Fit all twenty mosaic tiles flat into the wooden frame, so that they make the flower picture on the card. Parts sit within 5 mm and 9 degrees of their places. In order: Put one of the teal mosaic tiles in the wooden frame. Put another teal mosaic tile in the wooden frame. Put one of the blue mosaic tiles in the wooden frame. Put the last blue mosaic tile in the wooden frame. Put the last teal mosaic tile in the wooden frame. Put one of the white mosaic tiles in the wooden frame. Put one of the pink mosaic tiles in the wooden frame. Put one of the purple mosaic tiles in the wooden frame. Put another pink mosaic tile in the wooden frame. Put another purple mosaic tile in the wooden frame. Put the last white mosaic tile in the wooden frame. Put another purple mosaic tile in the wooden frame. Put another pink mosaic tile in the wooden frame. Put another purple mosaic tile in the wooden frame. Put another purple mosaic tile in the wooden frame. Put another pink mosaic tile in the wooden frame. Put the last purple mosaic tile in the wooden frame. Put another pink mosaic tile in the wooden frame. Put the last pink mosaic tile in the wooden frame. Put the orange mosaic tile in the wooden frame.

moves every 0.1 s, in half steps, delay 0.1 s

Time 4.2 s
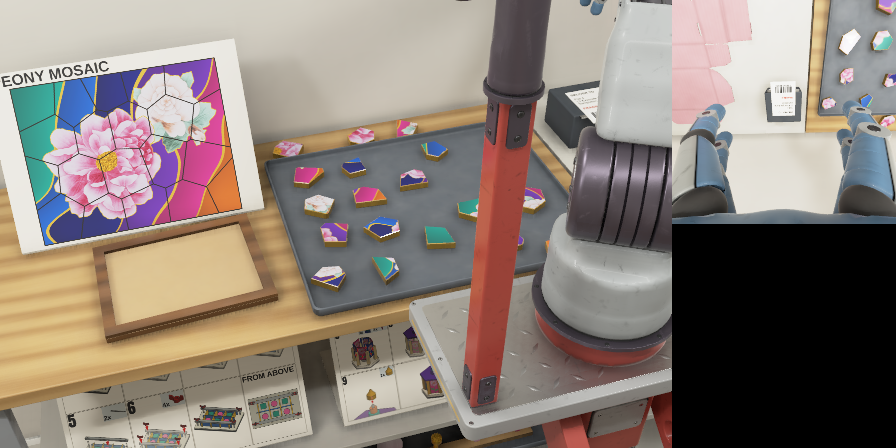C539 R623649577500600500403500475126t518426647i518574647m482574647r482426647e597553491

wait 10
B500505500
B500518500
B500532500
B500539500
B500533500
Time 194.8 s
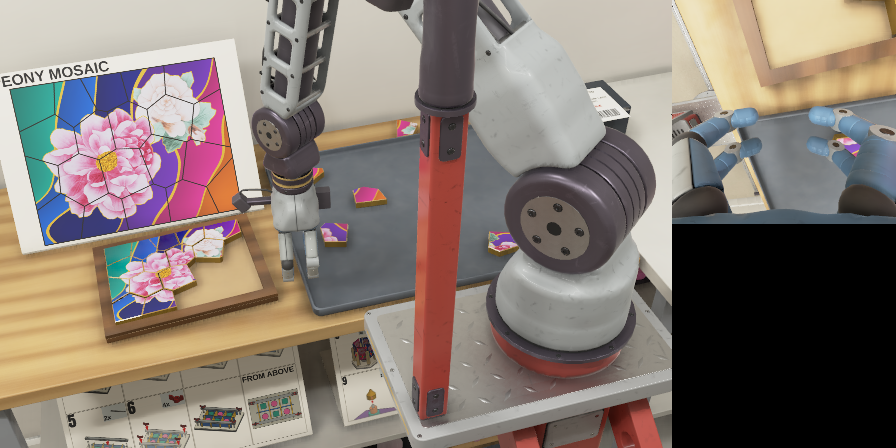C539 R485713489499600499491500600050t519467631i518533631m482533631r482467631e505560470

R642500532499510498500
R643500534500510500500
R643502534500510500500
R644504531501510497500
R644508531499510498500
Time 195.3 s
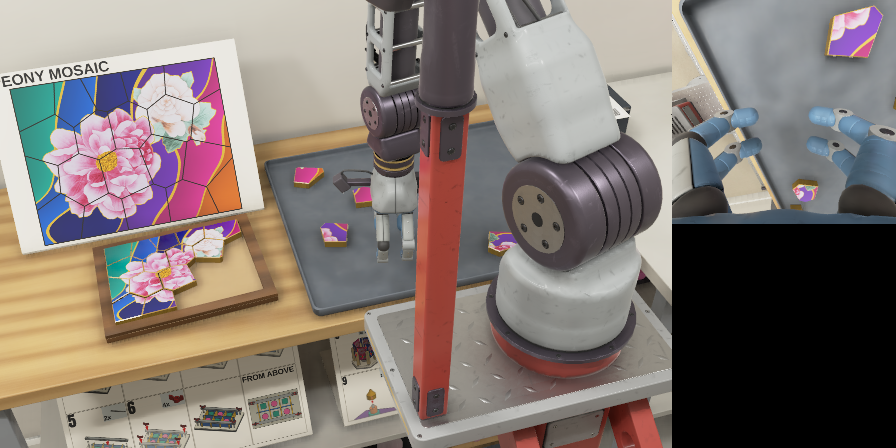C539 R522713498500600500500500600050t519467631i518533631m482533631r482467631e527556484

R643512534500512500500
R637514535500510500500
R627514532500508500500
R603512527500508500500
R572510521
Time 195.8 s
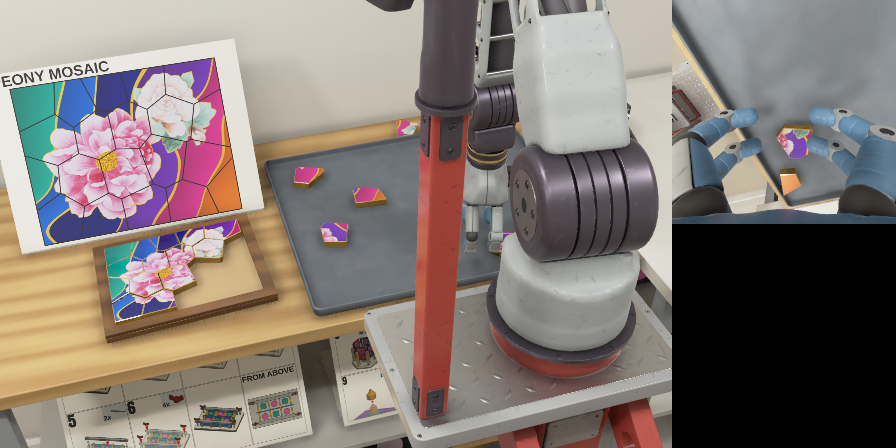C539 R556716505500600499509501600050t519467631i518533631m482533631r482467631e555558497

R540508517
R518506512
hold
hold
hold
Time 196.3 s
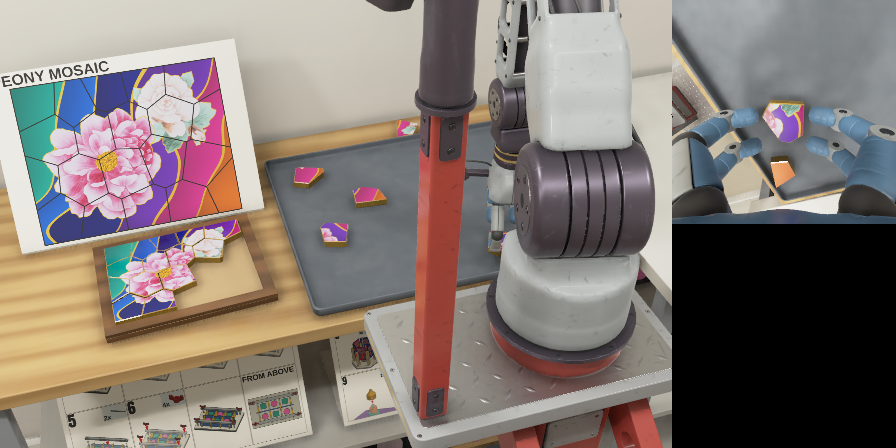C539 R564718507500600500511500599050t519467631i518533631m482533631r482467631e564561500

R501500502500502500500
hold
R500500500
hold
R498504501
R498512501
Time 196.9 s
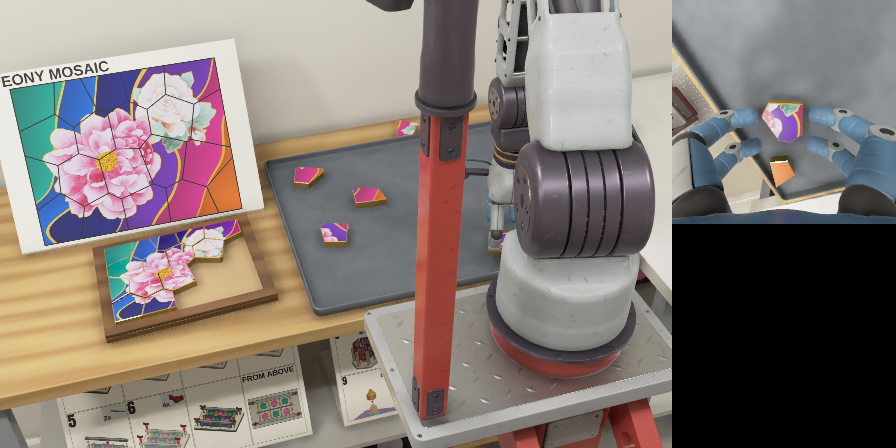C539 R564718507500600500511500599050t519467631i518533631m482533631r482467631e564561499

R498520501
R500522500
R500518500
R500512500
R500506500
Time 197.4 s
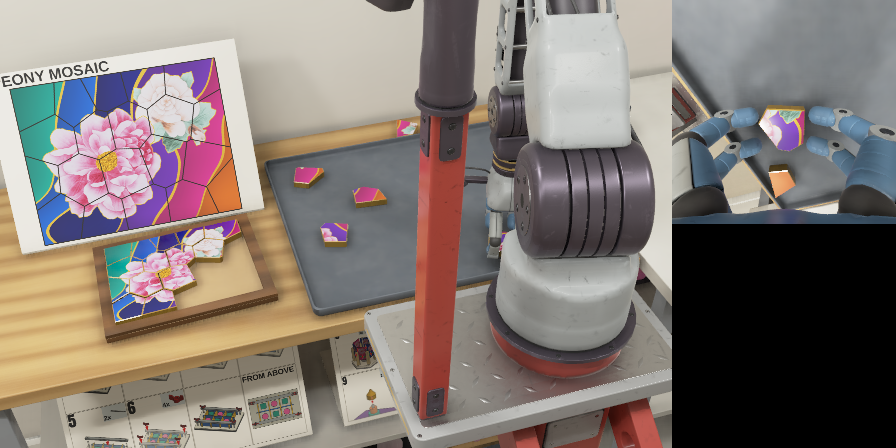C539 R564722507500600500511500599050t519467631i518533631m482533631r482467631e564565503

R500504500
hold
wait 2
Rt500503499i500496499m500496499r500504499
Rt500504499i500495499m500495499r500506499
Rr500505500
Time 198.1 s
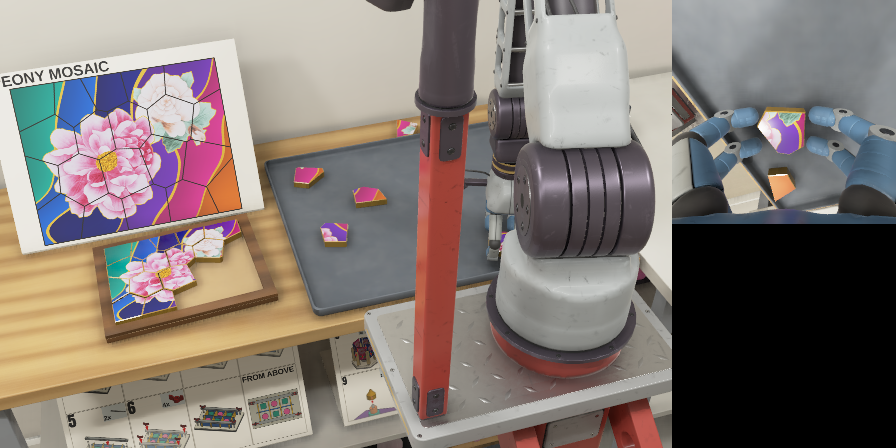C539 R564723507500600500511500599049t519468631i518532631m482532631r482468631e564566504

Rt500502500i500495500m500495500r500505500
Rt500505500i500495500m500495500r500505500
Rt500501500i500498500m500500501r500505500
Ri500501500m500501500r500505500
Rr500505500
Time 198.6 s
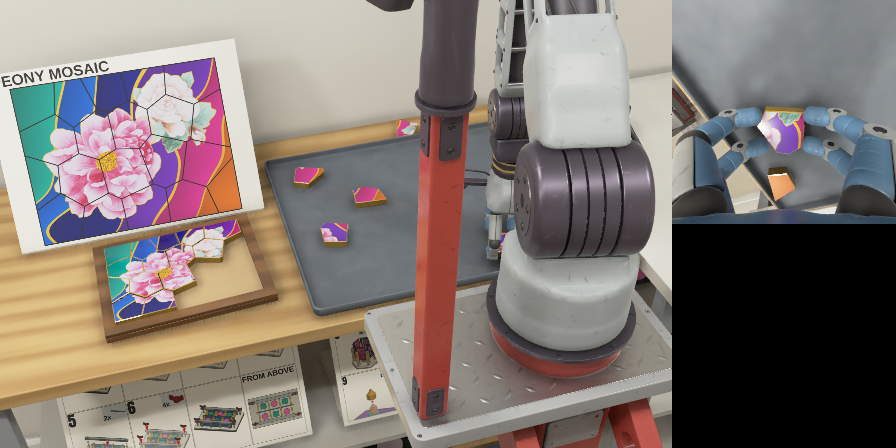C539 R564723507500600500511500599040t519471631i518527631m482528631r482476630e564565504

Rt500502499i500496498m500496498r500502499
Rt500504499i500492498m500492498r500505498
Rt500505498i500490497m500490497r500507497
Rt500506498
Rr500509495
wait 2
R500496500
R500492500
R500484500
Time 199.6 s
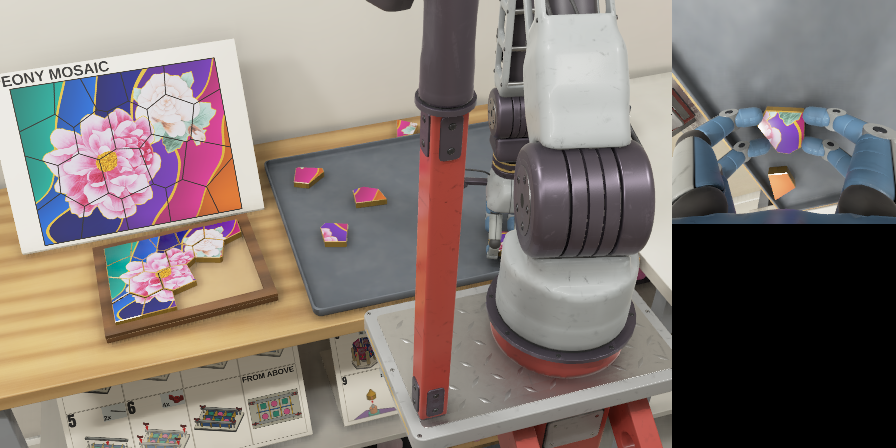C539 R564723507500600500511500599039t519472631i518527631m482527631r482477631e564565504

R496478502
R488474503502504499500
R476474506500508500500
R457476512500514500500
R440478517500520500500
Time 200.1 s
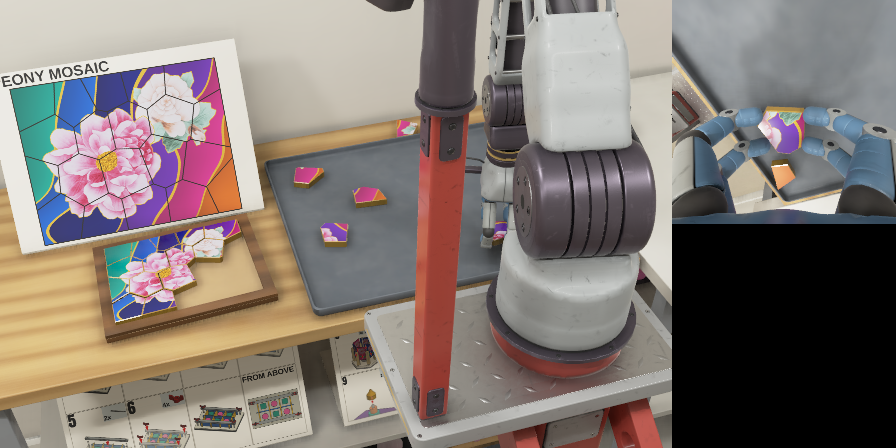C539 R560717508500600500515500599039t519472631i518527631m482527631r482477630e562560499

R425486517500526500500
R418492518500528500500
R412498518500530500500
R412500514500530500500
R412500512500530500500
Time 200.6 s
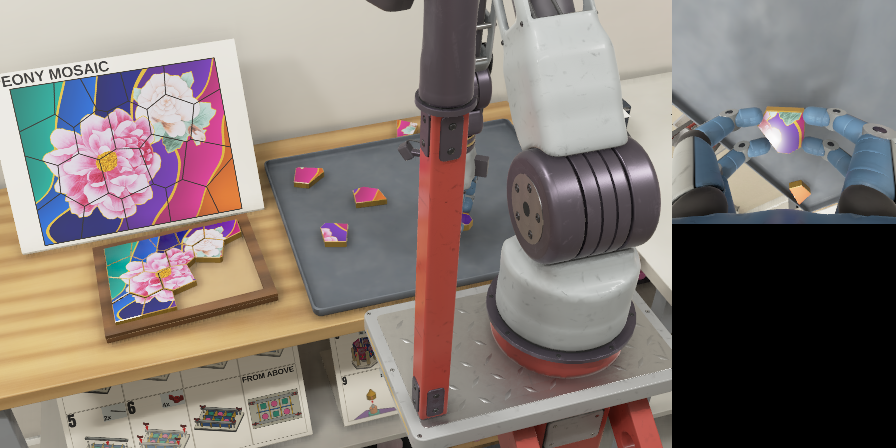C539 R540714513500600500538500592039t519472631i518527631m482527631r482477630e547558495

R413500509501530502500
R412500508501530502500
R411500506501530502500
R412498503500528500500
R412498499498528501500
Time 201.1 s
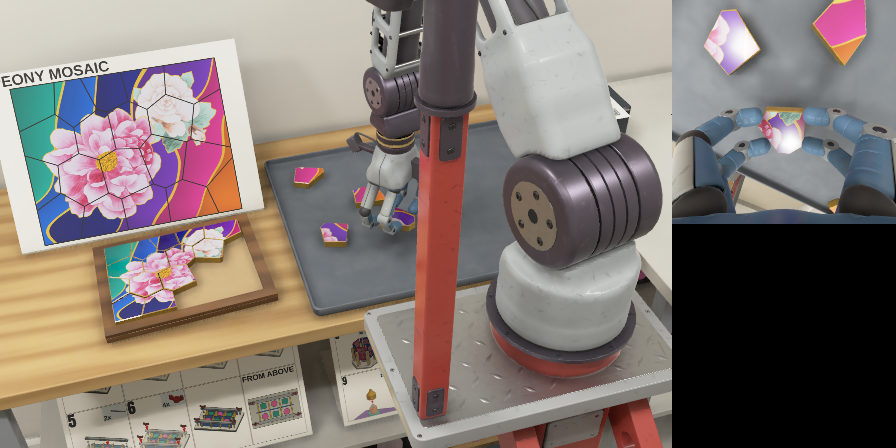C539 R518714515500600500561500579039t519472631i518527631m482527631r482477630e531560492

R411500497498530501500
R411500495501530502500
R412500492501530502500
R414500487500530500500
R413500485500530500500
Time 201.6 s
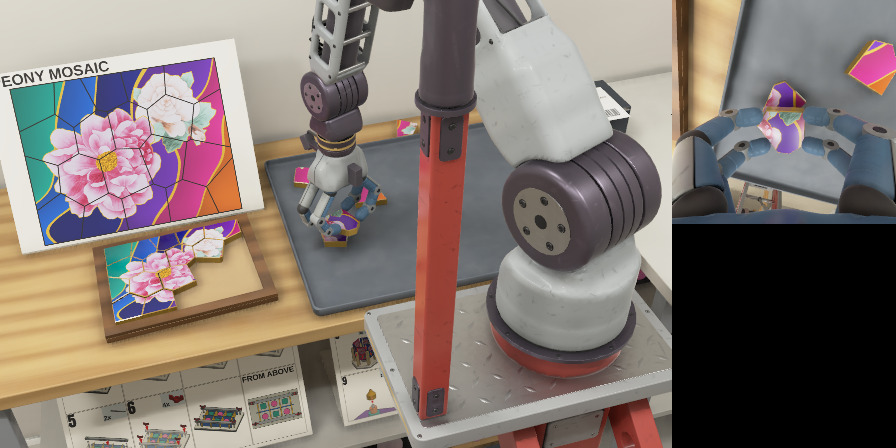C539 R495714514500600500580500560039t519472631i518527631m482527631r482477630e518563486

R412498483501528502500t500506497i500491496m500491497r500508497
R413500481501528502500
R416500477500530500500
R416500473500530500500
R416500473499530503500
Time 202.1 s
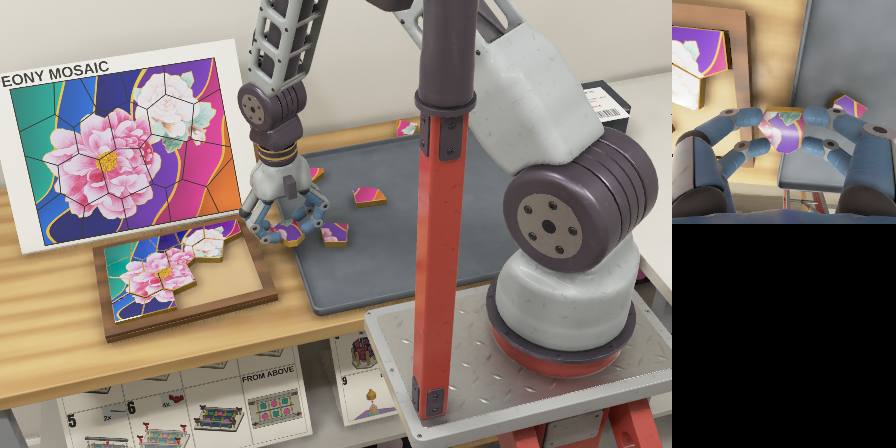C539 R473714509501600500593499537039t519472630i518527631m482527631r482477630e505566480

R417504468499528503500
R418504468500528500500
R421504462500528500500
R426506464500528500500
R438506468501524502500
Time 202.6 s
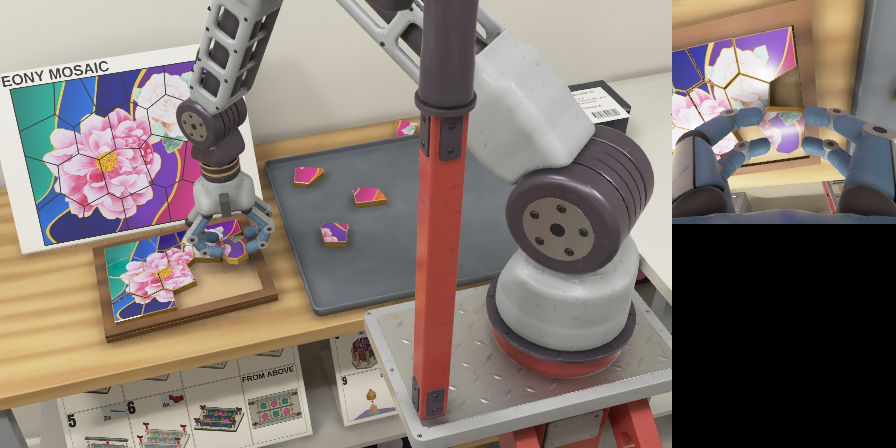C539 R452715500500600500599500512039t519472630i518527631m482527631r482477630e494571473

R453506472501518502500
R471504482498512501500
R483502492498506501500
hold
hold
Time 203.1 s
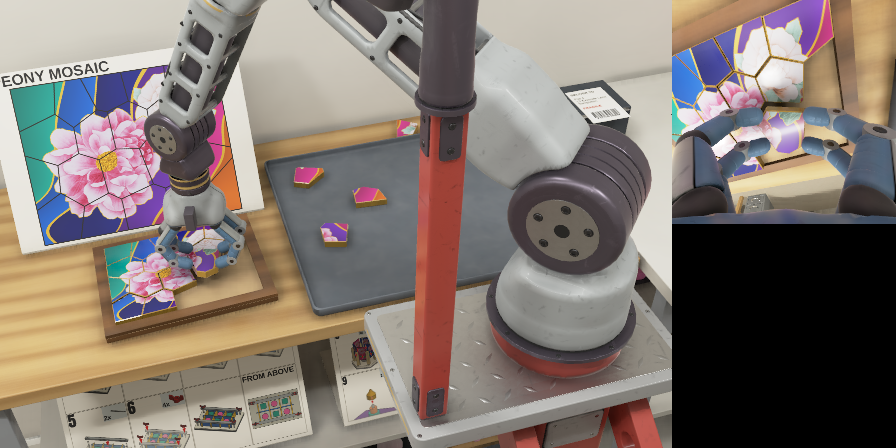C539 R443717495500600500600500500039t519472630i518527631m482527631r482477630e489575469

hold
R500500500
R500502500499500498500
R500504500500500496500
R500508500
R500510500
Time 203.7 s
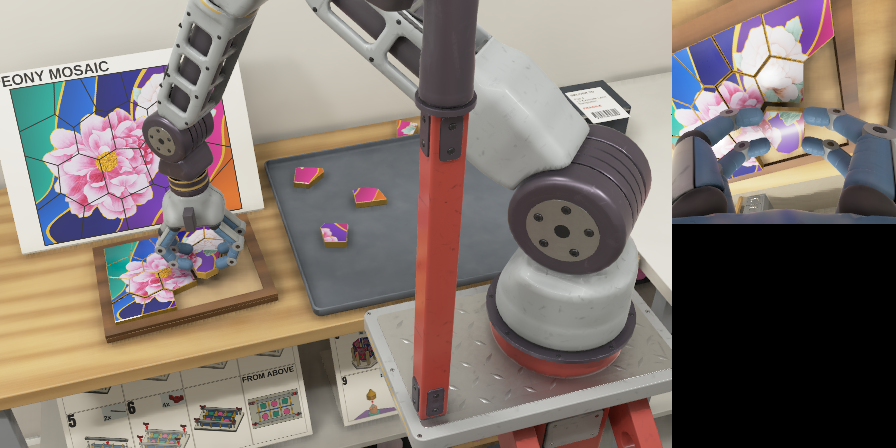C539 R443717495502600500600498500039t519472630i518527631m482527631r482477630e488575469

R498510501
R498508501
R498508501
R499510503
R497510503
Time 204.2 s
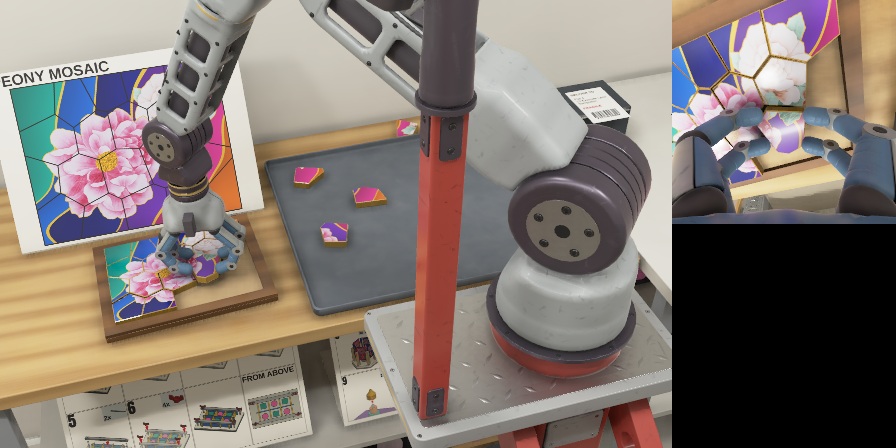C539 R443720495502600500600498500039t519472630i518527631m482527631r482477630e487577469

R499508503
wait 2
Rt500505498i500493497m500493498r500506498
R500500500t500502499i500497499m500498499r500502499
Rt500499500i500501500m500501500r500499500
hold
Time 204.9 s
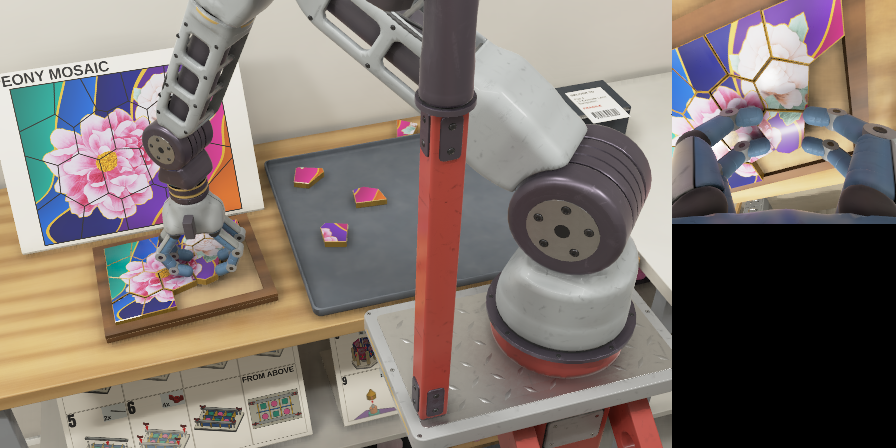C539 R442721496502600500600498500039t519472630i518527631m482527631r482477630e486578470

Rt500498500i500502500m500502500
Rt500498500r500498500
Rt500496500i500504500m500504500r500496500
Rt500496501i500504501m500504501r500492500
Rt500498501r500493501
Rr500493501
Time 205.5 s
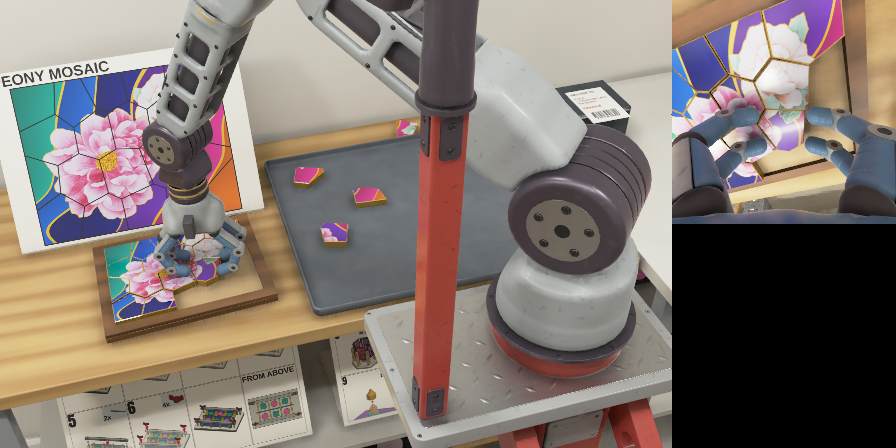C539 R442721496502600500600498500048t519468631i518531631m482531631r482471630e486578470

R500500500t499500501i500501500r500497501
R500498500r500497501
R500498500
R500496500501500502500
R503492503499498503500r500501500
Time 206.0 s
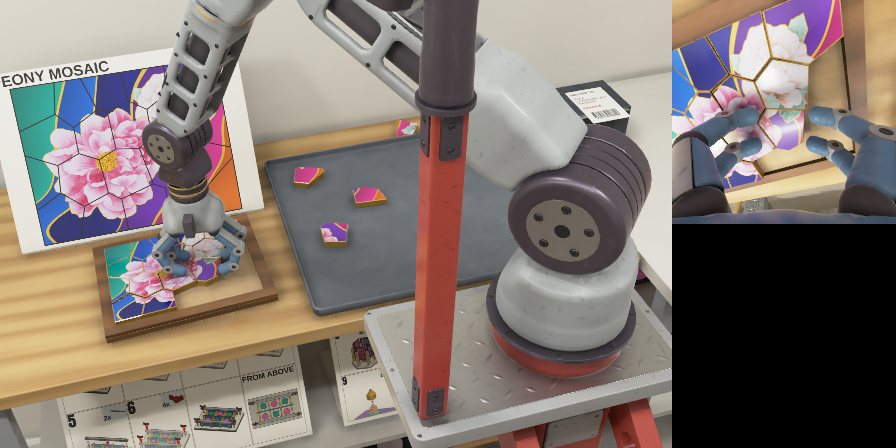C539 R442720496502600500600498500049t518467632i518533632m482532632r482467631e487578470

R509486511499490503500r500501500
R518482523501478502500
R533480540500462500500
R549480557500446500500
R561482572500432500500
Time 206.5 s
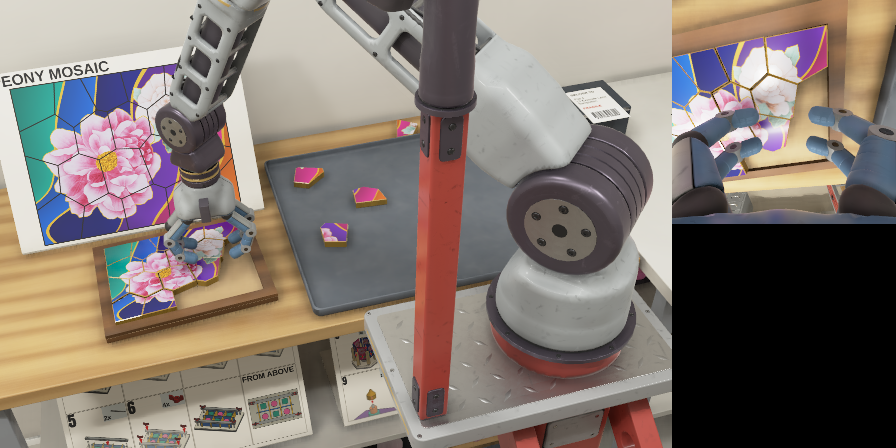C539 R447716502500600500598500520049t518468632i518533632m482532632r482467632e491575472

R568484577500426500500
R568490582500422500500
R570496581500420500500
R570498581502420499500
R571500583502422499500
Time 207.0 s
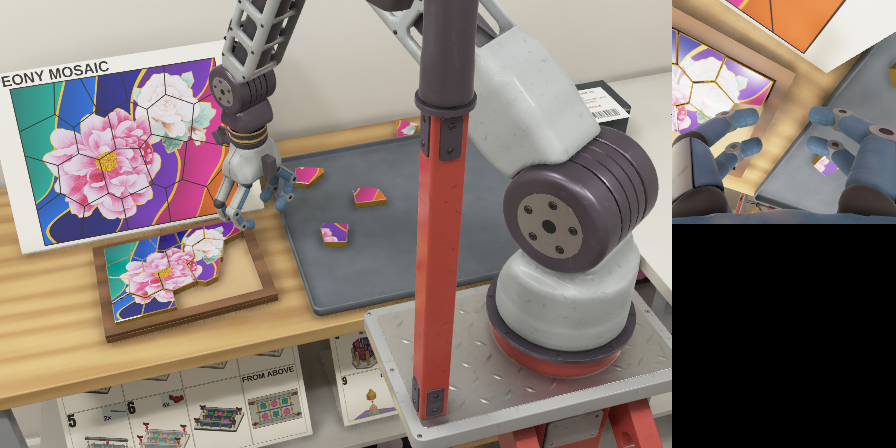C539 R465714522500600500564501577049t518468632i518533632m482532632r482467632e502572483

R570500581502422499500
R570500581499420498500
R570500581499420498500
R568500582502422499500
R570500581502422499500
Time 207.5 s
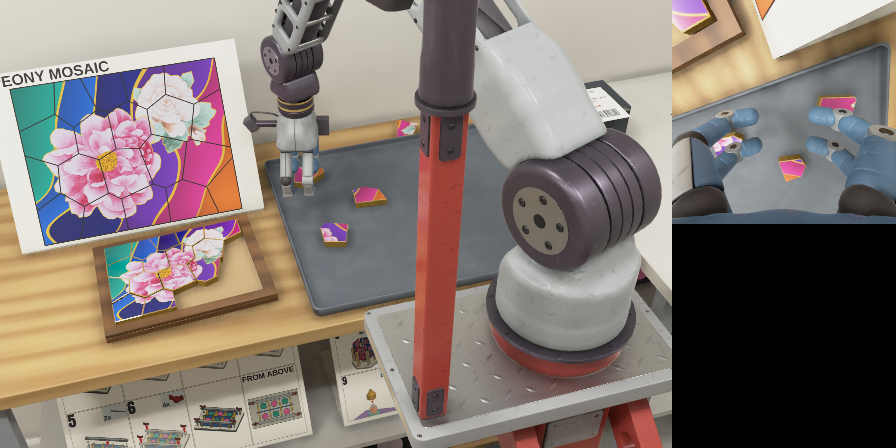C539 R483714543500600499499501600049t518468632i518533632m482532632r482467632e514574495

R568500582500420500500
R570500581500420500500
R570498581502422499500
R570500581502422499500
R570502581500422500500
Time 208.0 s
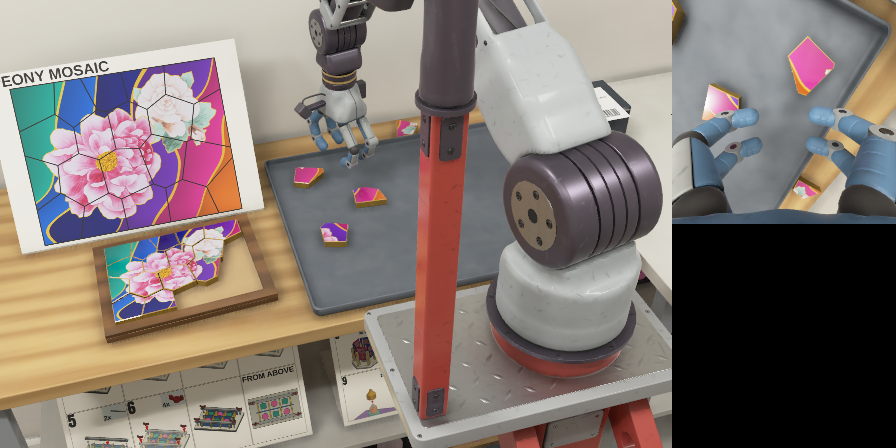C539 R501713564500600500435500576049t518468632i518533632m482532632r482467632e526578505

R570502581500420500500
R570504581502420499500
R568508582502422499500
R567512580502422499500
R565514574500428500500
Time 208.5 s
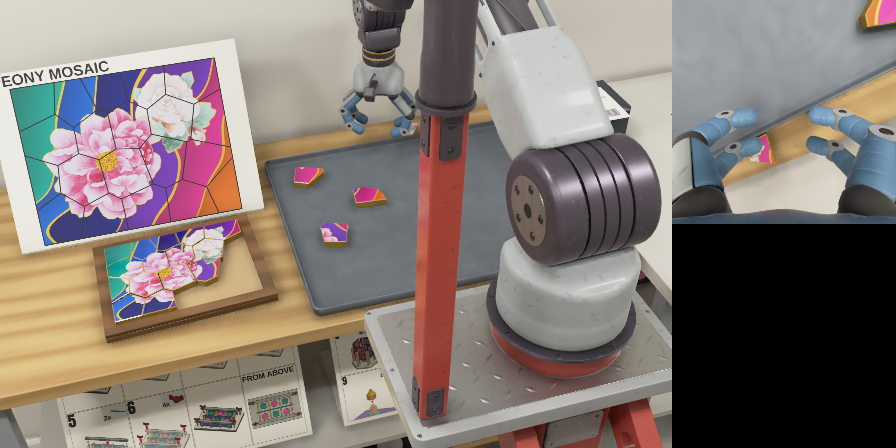C539 R518715585500600500401500517049t518468632i518533632m482532632r482467632e537587515

R557514567500436500500
R543514549502452499500
R527514532502468499500
R513510516502482499500
R505508507
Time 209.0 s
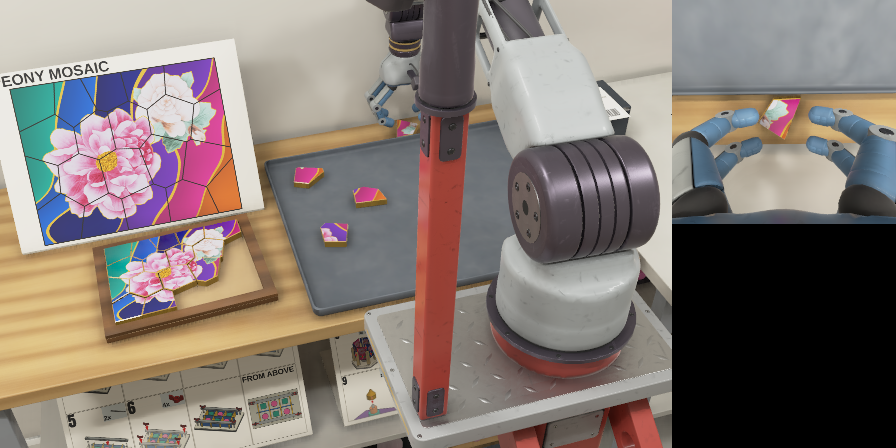C539 R530718598499600500404499472049t518468632i518533632m482532632r482467632e545598522

R501502502
hold
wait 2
R500510500
R497522499
R497528499
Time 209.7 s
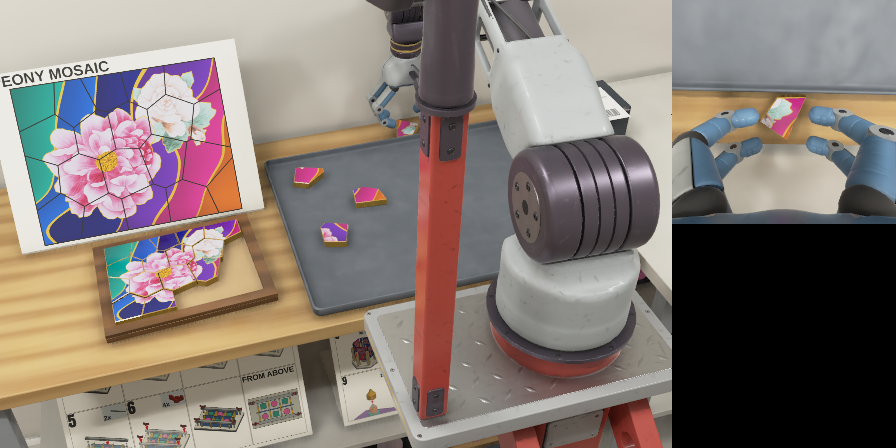C539 R530719598500600500404500471049t518468632i518533632m482532632r482467632e545600523

R498526501
R501520502
R500512500
R500504500
hold
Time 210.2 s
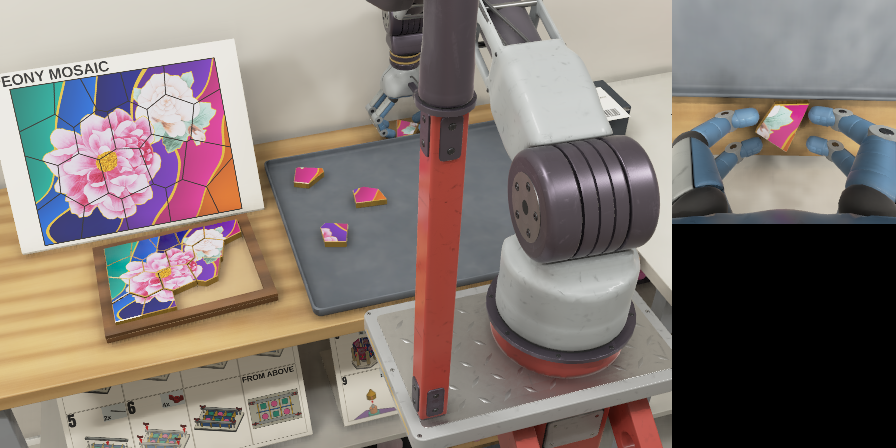C539 R530725598500600500404500471049t518468632i518533632m482532632r482467632e544604524

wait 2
Rt500503499i500497499m500497499r500503499
Rt500504499i500495499m500495499r500505499
Rt500504499
Ri500495500m500496500r500505500
Rt500505500i500495500m500495500r500505500
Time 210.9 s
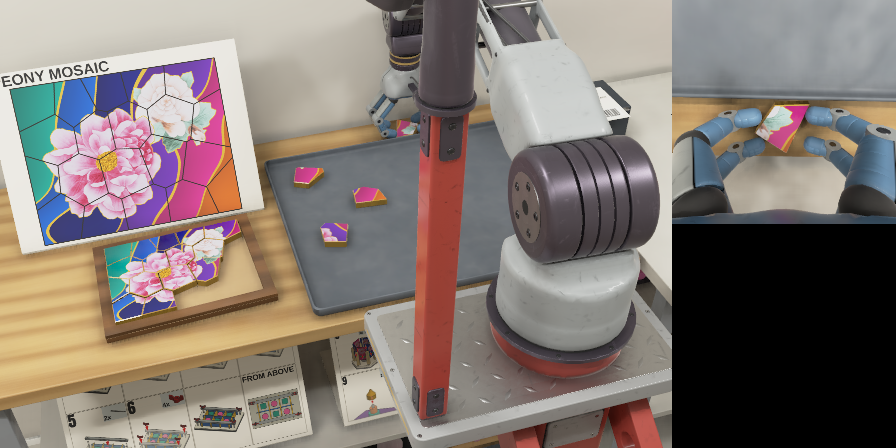C539 R530725598500600500404500471042t518471631i518529631m482529631r482471631e544604524

Rt500505500i500495500m500495500r500505500
Ri500495500m500495500r500505500
Rt500498500i500500499m500495500r500500499
Rm500495500r500499500
Rm500495500
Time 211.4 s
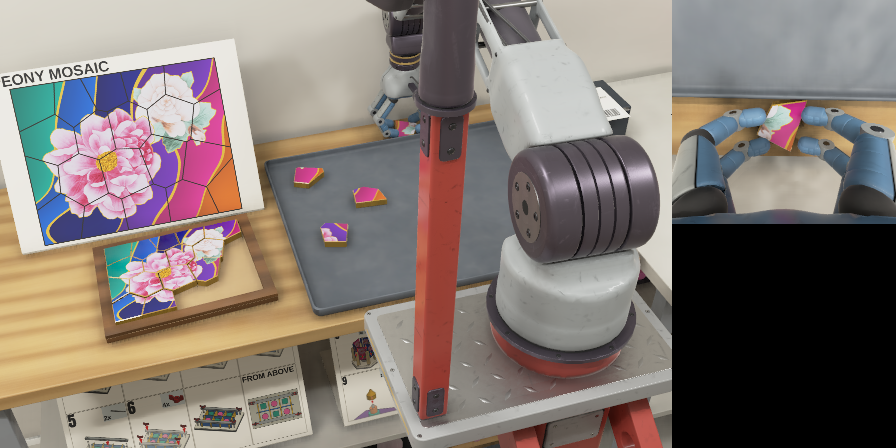C539 R530725598500600500404500471035t518475631i518525631m482522631r482476631e544604524

Rm500495500
Ri500500501m500495500
Rm500495500
Rm500495500
Rm500495500
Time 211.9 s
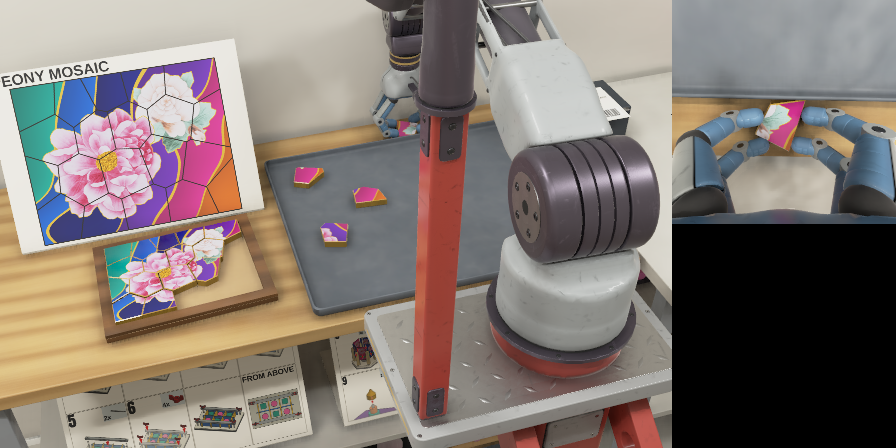C539 R530725598500600500404500471037t518472631i518526631m482515631r482475631e544604524

Rt500504499i500498499m500498499r500502499
Rt500507498i500494498m500496497r500506498
Rt500509497i500491496m500493495r500509496
Rm500491494r500509497
Rr500508497
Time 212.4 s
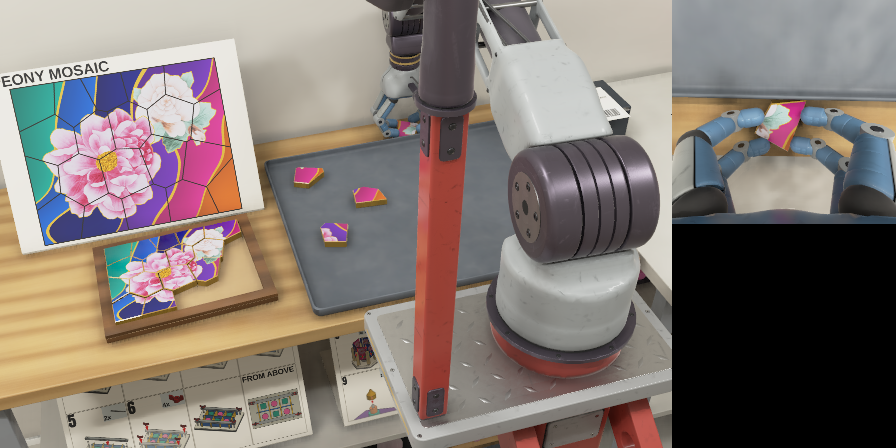C539 R530725598500600500404500471035t518473631i518524630m482514631r482476630e544604524

Rt500507497i500493497m500491495r500506497
Rt500506498i500494498m500493496r500505498
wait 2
R500496500
R500488500
R500480500
R500472500
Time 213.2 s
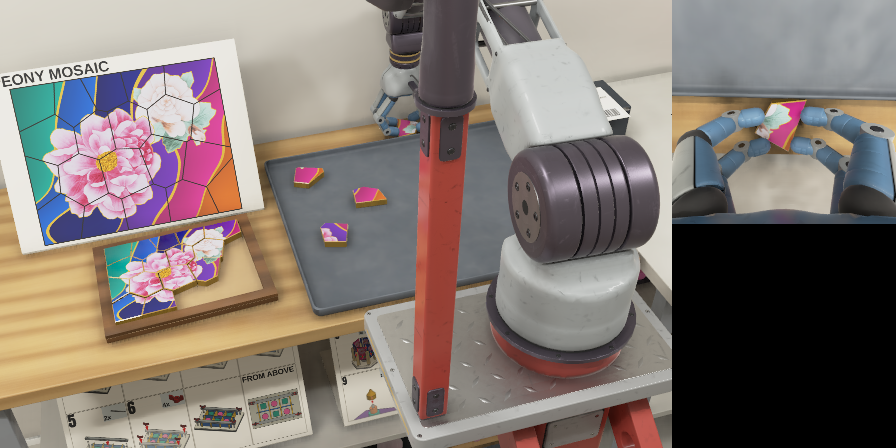C539 R530724598500600500404500471035t518473631i518524630m482514631r482477630e544603524

R499468498
R498468494500504500500
R489472485500512500500
R478476475500524500500
R465484459500538500500
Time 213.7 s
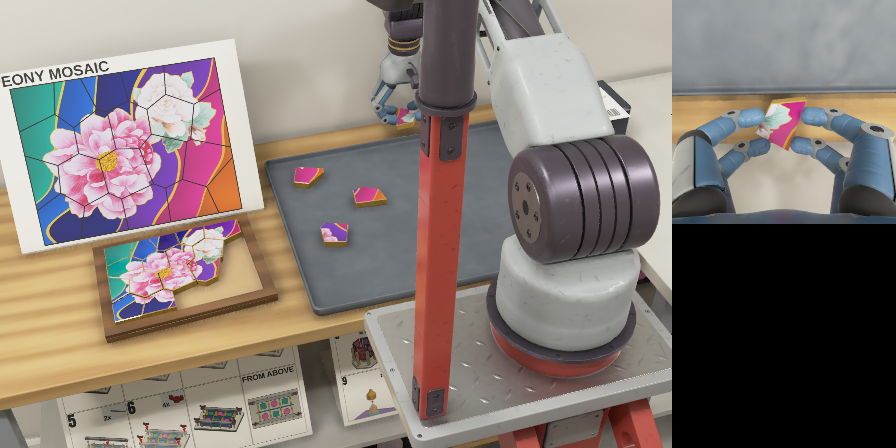C539 R528716596500600500403500476035t518473631i518524630m482514631r482477630e544597522

R457492447498548501500
R449498437498556501500
R447500433498560501500t500507497i500493498m500491495r500506498
R444498431500560500500t500508496i500492497r500507497
R444500431500560500500m500490494
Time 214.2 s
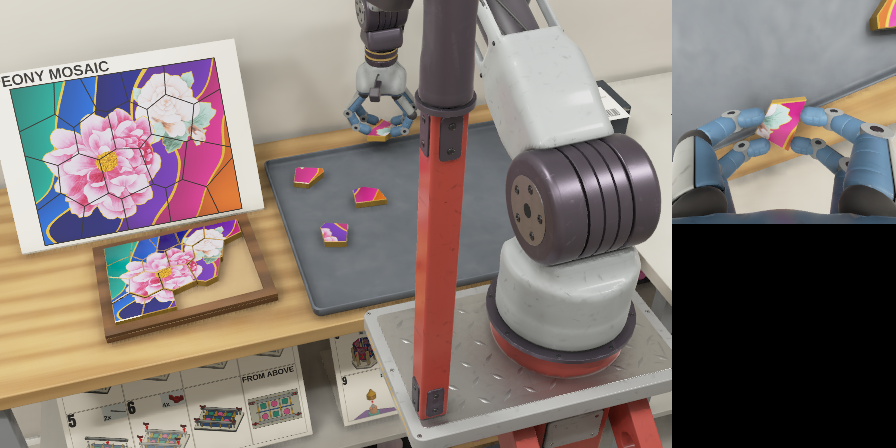C539 R516715582500600500403500522035t518473631i518524630m482514631r482477630e538588516

R444500431500562500500
R445500432498562501500
R445500432498562501500
R445500432498562501500
R444500431500562500500
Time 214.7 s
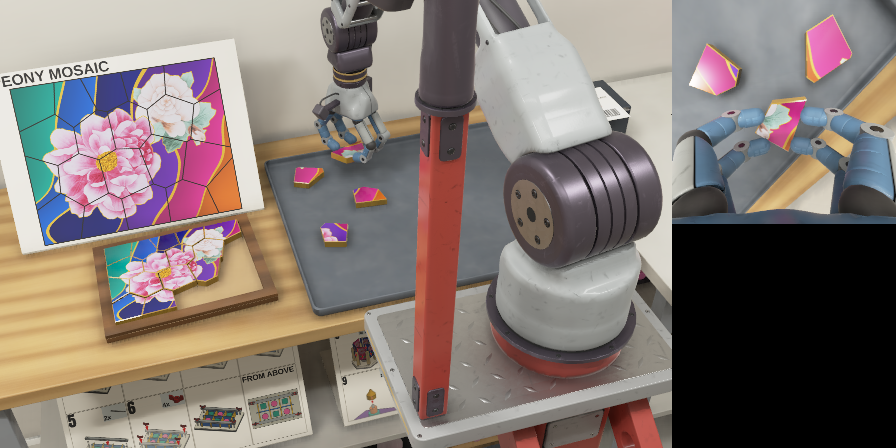C539 R502715564500600500428500570035t518473631i518524630m482514631r482477630e528580508

R445500432500562500500
R445500432500562500500
R445500432498562501500
R444498431498560501500
R445500432498560501500
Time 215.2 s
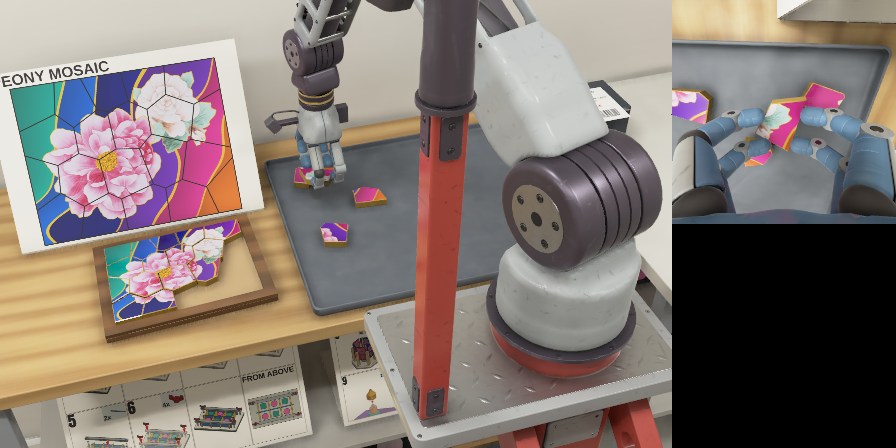C539 R488715546500600500476500597035t518473631i518524630m482514631r482477630e518575499

R445500432500562500500
R445500432500562500500
R444500431500562500500
R445502432498562501500
R445504432498562501500
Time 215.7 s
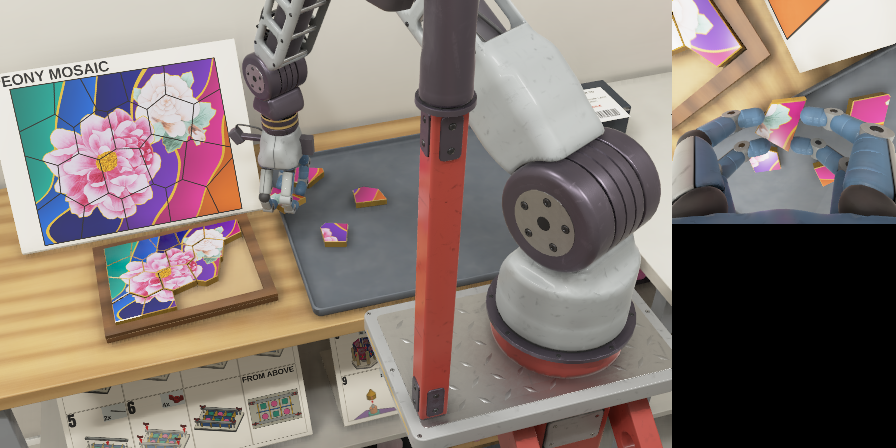C539 R473715529501600500530500595035t518473631i518524630m482514631r482477630e509573490

R446506432500562500500
R446506432500560500500
R448506435501558502500
R455506446500550500500
R466506456498538501500
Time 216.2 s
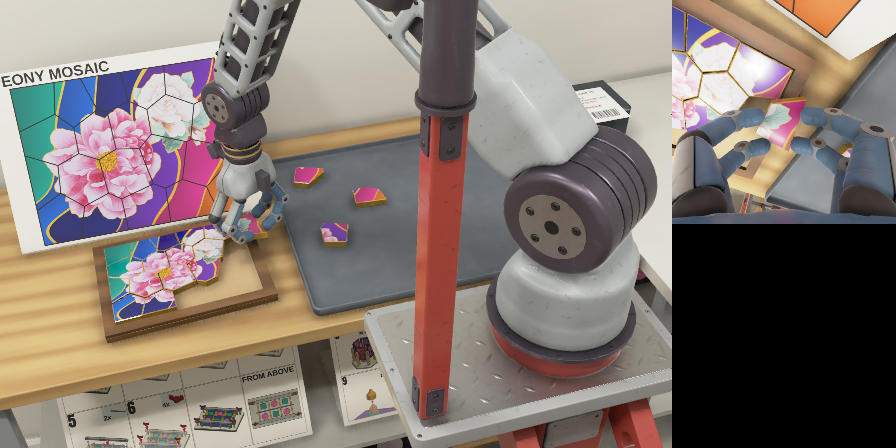C539 R460716512500600500574500567035t518473631i518524630m482514631r482477630e499572480

R478504475498524501500
R490502487500512500500r500506498
R496502495500506500500
hold
hold
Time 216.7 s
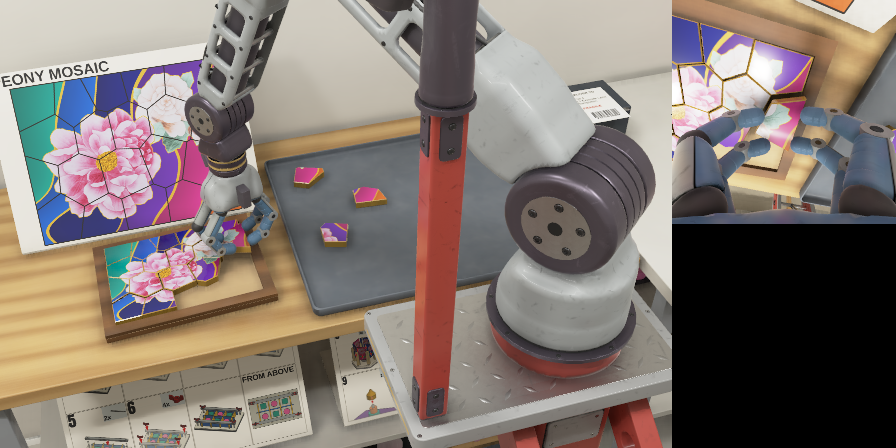C539 R456717507500600500584500554035t518473631i518524630m482514631r482477630e495573477

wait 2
R500502500501500502500
R500504500
R502506499
R502508499
R500510500
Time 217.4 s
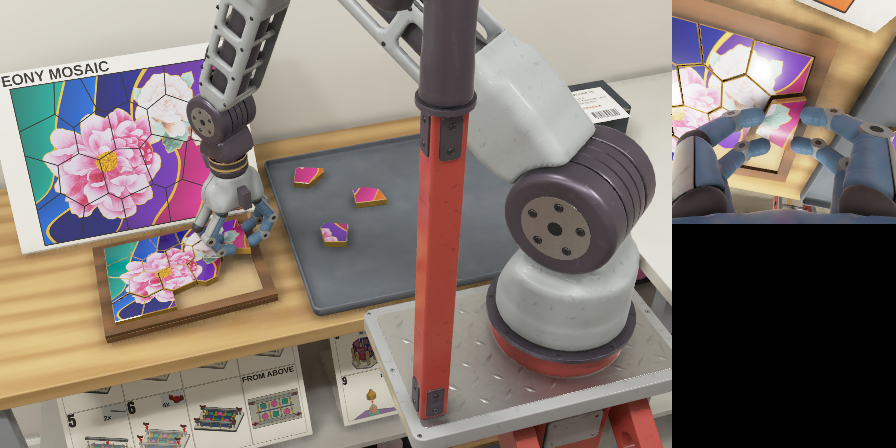C539 R456718507499600500584501554035t518473631i518524630m482514631r482477630e495573477

R498510501
R496508502
R496506502
R498508501
Rt500509495r500506499
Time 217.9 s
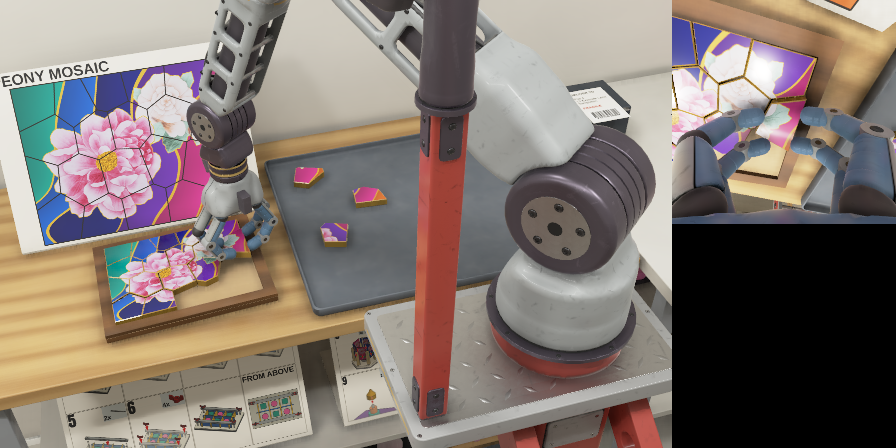C539 R455720507499600500584500554035t518473631i518524630m482514631r482477630e494575478

R501504502
hold
hold
hold
R498500501t500505498i500496499m500495498r500503500
Rt500501500i500499500m500499500r500501500
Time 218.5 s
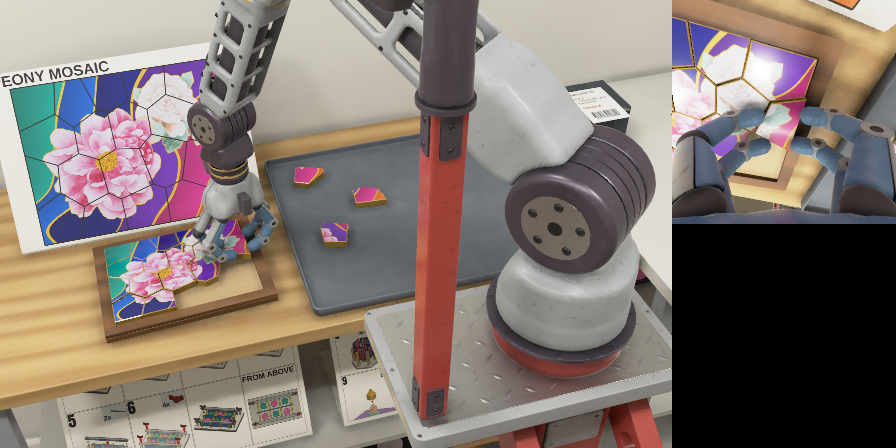C539 R455721507499600500584501555035t518473631i518524630m482515631r482477631e494576478

Rt500499500i500501500m500501500r500499500
hold
Rt500498500i500502500m500502500r500498500
Rt500498500i500502500m500502500r500498500
Rt500495500i500505500m500506500r500495500
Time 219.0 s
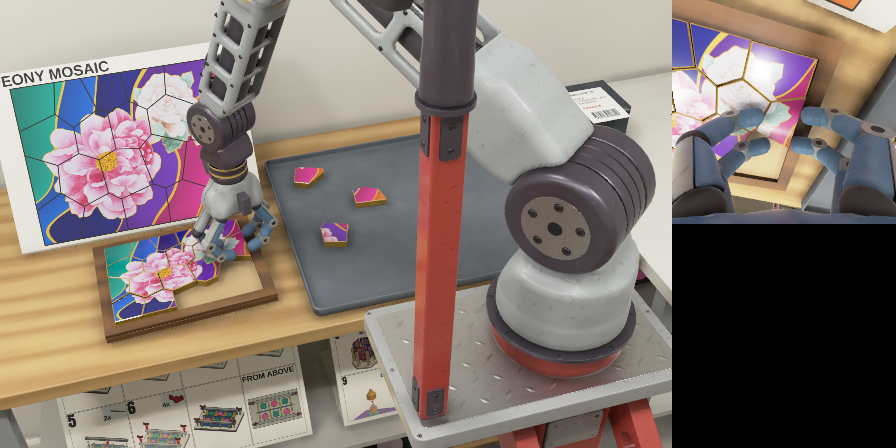C539 R455721507499600500584501554037t518473631i518525631m482516631r482476631e494576478

Rt500493501i500508503m500512499r500492500
Rt500494503i500509505m500516501r500491502
Rt500496503i500505503r500494501
Rt500497503i500501500r500497501
Ri500499498
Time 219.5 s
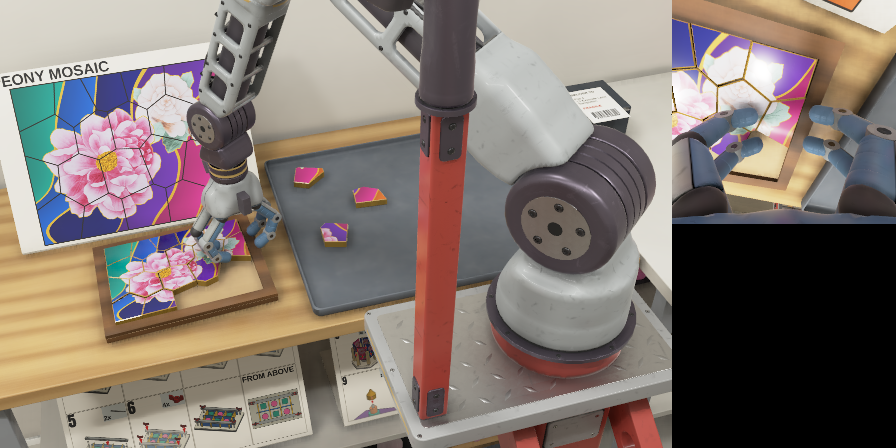C539 R455720507499600500584501554052t518467632i518534635m482530632r482467632e494576478

R502502499t500497502
R502500499
R502498499t500497502
R500494500501498497500t500498501
R510488502501492497500t500499500
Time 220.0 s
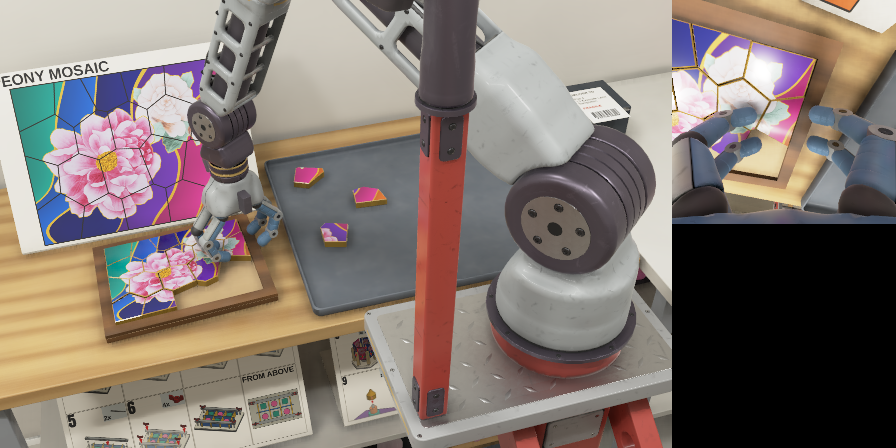C539 R455720507499600500584501554052t518465634i518533633m482533632r482466632e494575478

R522480506500484500500t500501500
R546476511500470500500t500502498
R571474517500454500500t500502498
R595482522499438498500t500502499
R610492527500428500500
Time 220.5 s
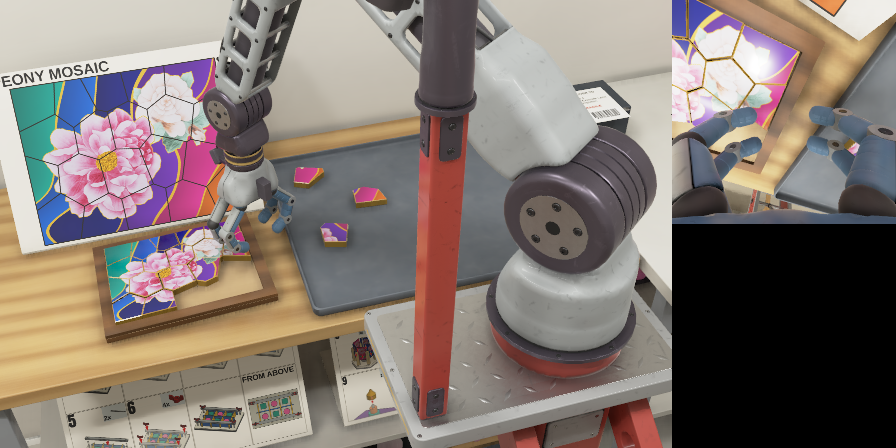C539 R464715509500600500571500571052t518466633i518533633m482533632r482466632e500570479

R611504526500426500500
R606510524500430500500
R585516520501444497500
R561518515501460497500
R534516509499476498500
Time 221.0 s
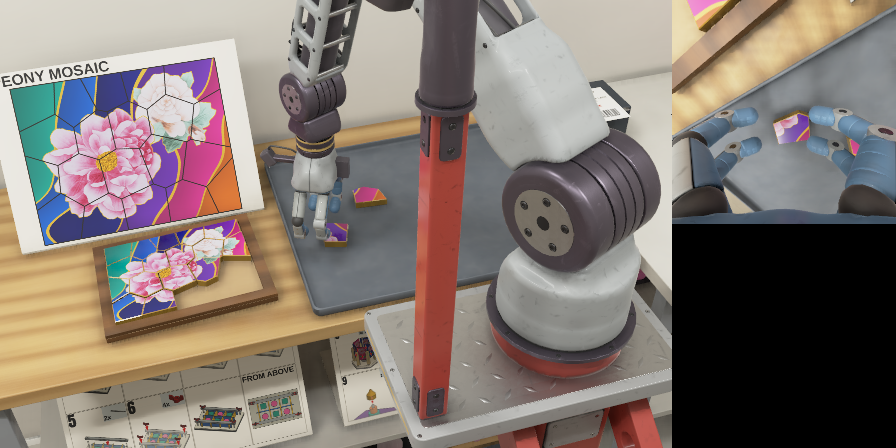C539 R490716515499600500519500598051t518467633i518533633m482533632r482466632e514565487

R517512504500488500500
hold
hold
hold
R500508500
